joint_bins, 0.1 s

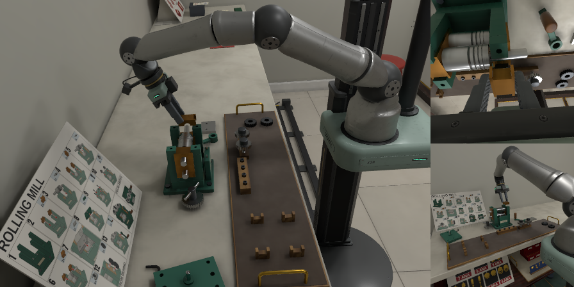R joints 71 55 -40 61 26 99 -17, 38 -569 193, 0 42 -91, -100 0 0, 33. Torso joints 513. Base. Camera 973 -439 718, -83 -3 -56, 1 100 -7

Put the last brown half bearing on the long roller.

128 128 128 128 128 128 128 53 128 128 128 128
